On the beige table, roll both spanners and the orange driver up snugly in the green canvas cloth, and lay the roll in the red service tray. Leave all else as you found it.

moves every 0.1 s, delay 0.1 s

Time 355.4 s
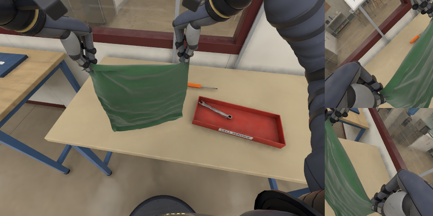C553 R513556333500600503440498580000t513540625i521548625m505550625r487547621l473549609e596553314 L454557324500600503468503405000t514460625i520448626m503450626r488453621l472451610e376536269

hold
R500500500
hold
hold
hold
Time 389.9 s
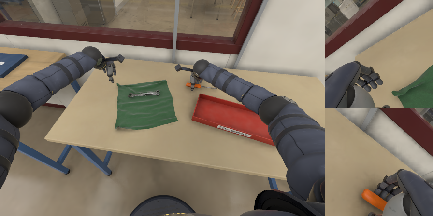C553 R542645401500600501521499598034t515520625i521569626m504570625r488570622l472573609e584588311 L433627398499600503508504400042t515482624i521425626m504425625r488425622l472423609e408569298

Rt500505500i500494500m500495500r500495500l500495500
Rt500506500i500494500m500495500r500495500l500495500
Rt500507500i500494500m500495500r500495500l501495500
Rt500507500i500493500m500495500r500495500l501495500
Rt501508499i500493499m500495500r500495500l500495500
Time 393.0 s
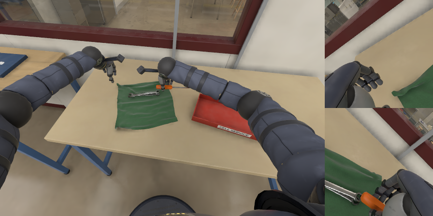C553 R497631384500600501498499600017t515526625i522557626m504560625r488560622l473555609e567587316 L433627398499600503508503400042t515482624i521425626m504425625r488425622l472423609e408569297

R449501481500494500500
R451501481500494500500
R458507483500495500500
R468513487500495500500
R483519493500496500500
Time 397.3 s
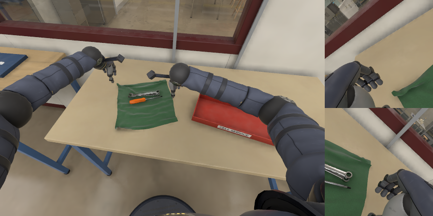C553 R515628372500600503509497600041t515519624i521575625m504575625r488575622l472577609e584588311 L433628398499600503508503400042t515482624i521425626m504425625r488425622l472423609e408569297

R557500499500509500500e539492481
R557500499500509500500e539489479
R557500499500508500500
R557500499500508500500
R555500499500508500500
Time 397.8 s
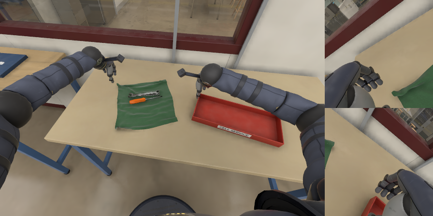C553 R546628371501600503524497597041t515519624i521575625m504575625r488575622l472577609e604584300 L433628398499600503508503400042t515482624i521425626m504425625r488425622l472423609e408569297

R547499499500507499500
R536500499500506499500
R520500500
hold
hold
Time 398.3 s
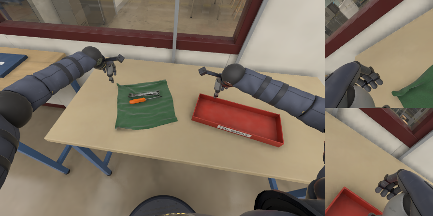C553 R565628371501600503534497594041t515519624i521575625m504575625r488575622l472577609e615580291 L433628398499600503508503400042t515482624i521425626m504425625r488425622l472423609e408569297

hold
R500509503500501500500t500505500i500496500m500495500r500495500l500496500
R501519505500502500500
R501525505500502500500i500496500l500496500e495507502
R500525503500502500500t500504500m500499500e495506502
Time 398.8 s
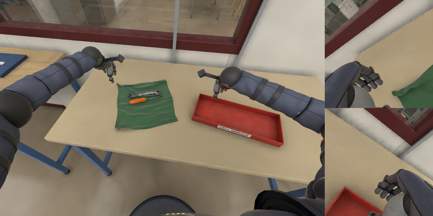C553 R565633373502600503535497593033t515523624i521572625m504571625r488571622l472574609e614581291 L433628398499600503508503400042t515482624i521425626m504425625r488425622l472423609e408569297

R500520501t501512497i500494499m500497499
R500515500t500503500i500499500m500499500
R500507500t500497500m501500500
Rm500501501
Rm500501500
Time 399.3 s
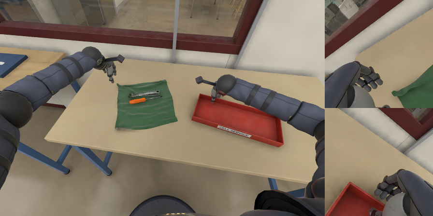C553 R565641373502600503537497593027t515527624i521569625m504569625r488570622l472573609e612584292 L433628398499600503508503400042t515482624i521425626m504425625r488425622l472423609e408569297

Rt500503500i500497500m500496500r500495500l500496500
Ri500496501m500495500r500494500l500495500
Ri500496500m500495500r500494500l500495500
Rt500503500i500495500m500495500r500494499l500495500
Ri500494500m500495500r500494500l500494500
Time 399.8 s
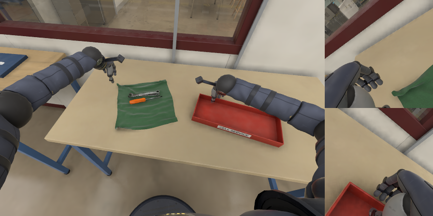C553 R565641373502600503537497593022t515528624i521566626m504565625r488564622l472568609e612584291 L433628398499600503508503400042t515482624i521425626m504425625r488425622l472423609e408569297

Rt500503501m500495500r500494500l501494500
Rt500503501i500494500m500495500r500495500l501494500
Rt500504500i500494500m500495500r500494500l500494500
Rt500506500i500494500m500495500r500494500l500494500
Rt500506500i500494500m500495500r500497500l500494500
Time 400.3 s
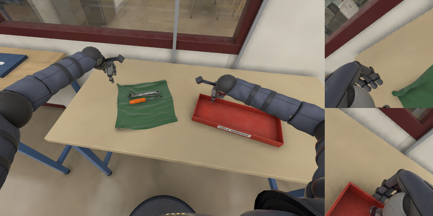C553 R565641373502600503537497593009t515532625i521557626m504557625r487556622l472558610e612584291 L433628398499600503508503400042t515482624i521425626m504425625r488425622l472423609e408569297

Rt500505500i500494500m500495500r500501499l500495500
Rt500506500m500496500
Rt500508497i500495498m500498499r500498499l500495500
Rt502521492i499489495m500495497r500498499
R500501500t504532483i498483491m501492494r501497499
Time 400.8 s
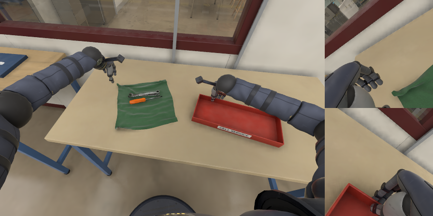C553 R565641373502600503537497593000t515537625i521552626m504553626r487554621l472551610e612584292 L433628398499600503508503400042t515482624i521425626m504425625r488425622l472423609e408569297

Rt504533482i498481490m501491494r501496499
Rt504534483i497480491m501490495r501497499
Rt503533483
Rr500497499
hold
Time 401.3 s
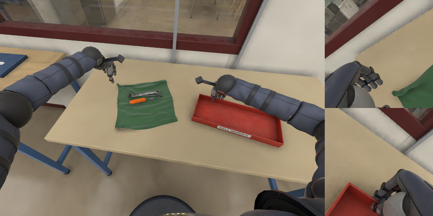C553 R565641373502600503536497593000t516539624i521552626m505552625r488553621l472550610e612584292 L433628398499600503508503400042t515482624i521425626m504425625r488425622l472423609e408569297

hold
R505500496
R511500493500499500500
R518500489500498500500
R523500487500498500500
R527500485500498501500
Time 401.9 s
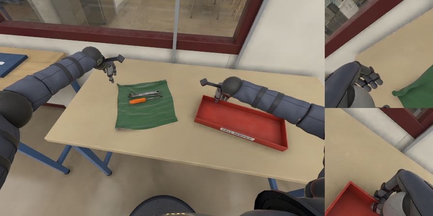C553 R570641370502600503535497594000t516539624i521552626m505552625r488552621l472549610e616582288 L433628398499600503508503400042t515482624i521425626m504425625r488425622l472423609e408569297

R529500483500497501500
R530500482500497500500
R530500482500497500500i498479489r500498499
R530500482500497500500
R530500482500497500500
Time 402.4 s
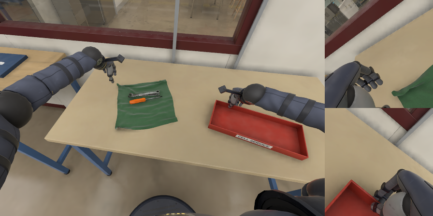C553 R586641361501600504530496595000t516539624i521552626m505551625r488551621l472549610e626574276 L433628398499600503508503400042t515482624i521425626m504425625r488425622l472423609e408569297

R531500482499497500500
R531499482499497500500
R530499482500497500500
R530499483500497500500
R530500482500497500500
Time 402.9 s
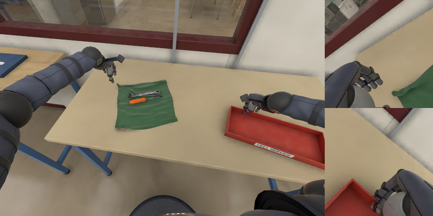C553 R602641351501600504524496597000t516539624i521553626m505551625r488550620l472549610e633561264 L433628398499600503508503400042t515482624i521425626m504425625r488425622l472423609e408569297

R530499482500497500500
R530499482500497500500
R530500483500497500500
R527500484499497500500
R523499486499497500500
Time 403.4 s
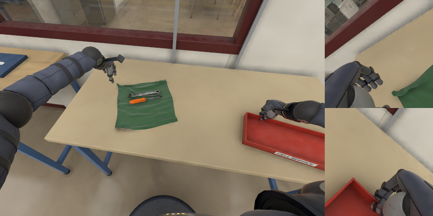C553 R618641342501600504519496598000t516540624i521553626m505551625r488550620l472549610e635549255 L433628398499600503508503400042t515482624i521425626m504425625r488425622l472423609e408569297

R517499489500498500500
R513499492
R507500496500499500500
Rt502532484i498477489m500492496r500499500
hold
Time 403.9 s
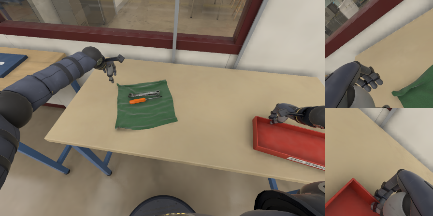C553 R625641338500600504516496599000t516539624i521553626m505551625r488550620l472549610e635543252 L433628398499600503508503400042t515482624i521425626m504425625r488425622l472423609e408569297

hold
hold
Rr501498499
R499500499
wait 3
R500500500500497500500
R501500500500495500500
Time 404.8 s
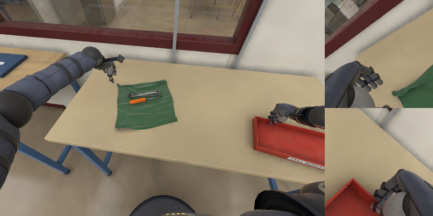C553 R625641338500600504516496599000t517539624i522553626m504551625r488549620l472549610e635543252 L433628398499600503508503400042t515482624i521425626m504425625r488425622l472423609e408569297

R501500501500494500500
R502500501500493499500
R502500501500493499500e500501500
R501500501499493500500
R501500501499493501500
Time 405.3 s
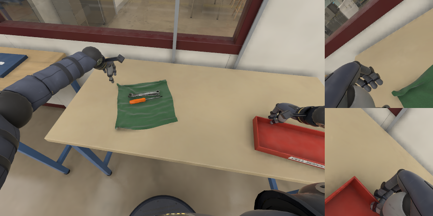C553 R625641338501600504506496600000t517539624i522553626m504550625r489548619l472549610e635542252 L433628398499600503508503400042t515482624i521425626m504425625r488425622l472423609e408569297

R502500501500494500500
Rt500531484i497476488m500494497r500501500
R500500500500498500500
R499500500500499500500
hold
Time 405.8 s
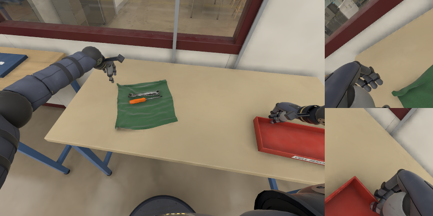C553 R626641339500600503498497600000t517539624i521553626m503550625r489548619l472549610e635541254 L433628398499600503508503400042t515482624i521425626m504425625r488425622l472423609e408569297

hold
Rt500524489i499481491m501495497
R500499499t500508497i500493498m500498499
Rt500499500i501501500m500501500r500501500l500501500
Rt501498500i502502500m500502500r500502500l500503500
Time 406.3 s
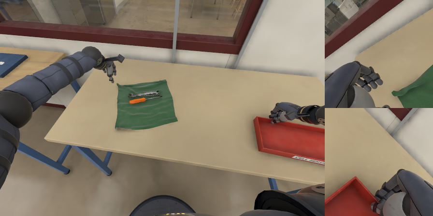C553 R626641339500600503497497600000t516539624i520554626m503551625r489549619l472549610e635541254 L433628398499600503508503400042t515482624i521425626m504425625r488425622l472423609e408569297

Rt500497500i500503500m500503500r500504500l500504500
Rt500497500i500504500m500504500r500505500l500505500
Rt499489500i500514500m500513500r500512501l500514500
Rt499486500i500516500m500514500r499516502l499517500
Rt499489500i500512499m501514500r499512502l500516500
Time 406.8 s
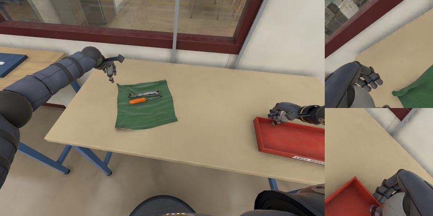C553 R626641339500600503497497600016t516531624i521564626m503560625r488558620l472560610e635541254 L433628398499600503508503400042t515482624i521425626m504425625r488425622l472423609e408569297

Rt499494500m501509500r499510501l500511500
hold
Rr500504500
hold
R500499500i500499500
hold
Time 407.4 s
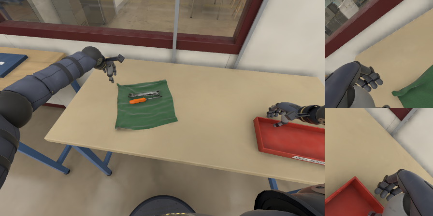C553 R626641339500600503497497600035t515522624i521572625m504572625r488572621l472574610e635541254 L433628398499600503508503400042t515482624i521425626m504425625r488425622l472423609e408569297

hold
R500499500
hold
R500499500
hold
R499497500
R499488500
R498479501
R489473505500499500500
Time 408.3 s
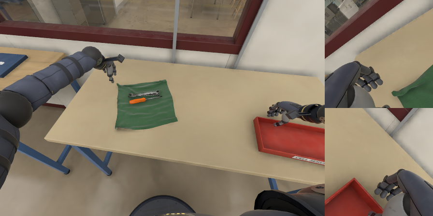C553 R626638339500600503497497600034t515522624i521571625m504572625r488572621l472574610e634539253 L433628398499600503508503400042t515482624i521425626m504425625r488425622l472423609e408569297

R478473511
R465482519500498500500
R456492524500497500500
R451497526
R451498527500498500500
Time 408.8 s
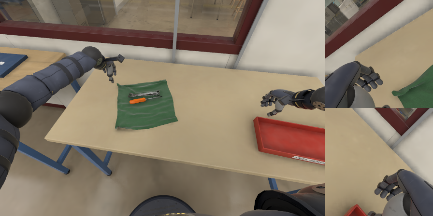C553 R612628347500600503494497600034t515522624i521571625m504572625r488572621l472574610e635541254 L433627398499600503508503400042t515482624i521425626m504425625r488425622l472423609e408569298

R451499527500497500500
R451501526500497500500
R451502526500497500500
R452502526
R452502526500498500500
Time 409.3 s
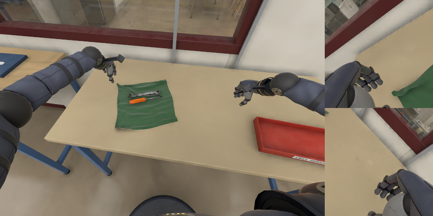C553 R586628360500600503490497599034t515522624i521571625m504572625r488572621l472574610e631568267 L433628398499600503508503400042t515482624i521425626m504425625r488425622l472423609e408569297

R451502526500497500500
R451502526500497500500
R451502526500497500500
R451502526
R451502526501498500500
